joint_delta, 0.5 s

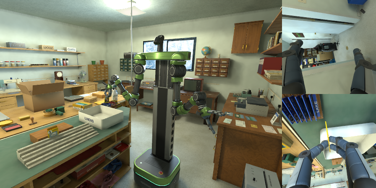R joints 64 5 142 3 -107 -146, 293 -525 186, 38 11 -92, -5 99 10, 0, tips 0 -8 145, 12 7 146, -12 8 146. L joints 56 0 133 0 -101 0, 369 637 196, 55 78 -31, -18 -25 -95, 126, tips 0 75 145, 12 -74 147, -12 -74 147. Torso joints 612. Base. Camera 1389 766 587, -79 -58 -22, -59 80 1

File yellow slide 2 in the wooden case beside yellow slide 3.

R748516460670501359500t500508497i500493498m500494497 L500500500500500501500 B500500500
